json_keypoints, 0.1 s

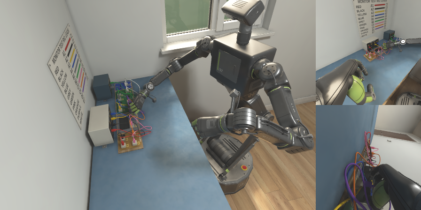R 631 -283 48, 87 -17 -47, 27 95 15, 7, tips 17 31 107, 20 61 109, 7 46 62, -10 44 55, -23 42 51. L 445 255 288, -28 -41 -87, -82 57 0, 15, tips 17 -26 106, 17 -68 108, 7 -44 74, -10 -40 66, -22 -39 60. Base. Camera 828 679 898, -30 -70 -65, -89 46 -9
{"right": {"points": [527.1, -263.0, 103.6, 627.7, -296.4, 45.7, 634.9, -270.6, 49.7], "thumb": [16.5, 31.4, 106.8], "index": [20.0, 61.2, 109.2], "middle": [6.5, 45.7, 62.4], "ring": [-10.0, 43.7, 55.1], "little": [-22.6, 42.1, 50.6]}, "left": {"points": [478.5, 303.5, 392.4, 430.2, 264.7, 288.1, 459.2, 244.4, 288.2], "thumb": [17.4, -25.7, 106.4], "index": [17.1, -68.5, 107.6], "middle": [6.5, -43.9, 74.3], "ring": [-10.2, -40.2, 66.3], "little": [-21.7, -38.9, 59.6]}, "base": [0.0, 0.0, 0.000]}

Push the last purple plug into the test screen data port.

{"right": {"points": [526.3, -264.1, 102.3, 627.8, -294.2, 45.0, 633.1, -275.1, 47.9], "thumb": [18.8, 43.2, 100.8], "index": [20.8, 47.6, 101.3], "middle": [6.6, 45.7, 62.4], "ring": [-10.1, 43.9, 54.8], "little": [-22.2, 42.1, 50.9]}, "left": {"points": [478.6, 303.6, 392.2, 430.2, 264.8, 288.0, 459.5, 244.3, 288.1], "thumb": [17.2, -24.9, 106.3], "index": [17.1, -68.6, 107.7], "middle": [6.5, -43.7, 74.0], "little": [-21.5, -38.9, 59.7]}}
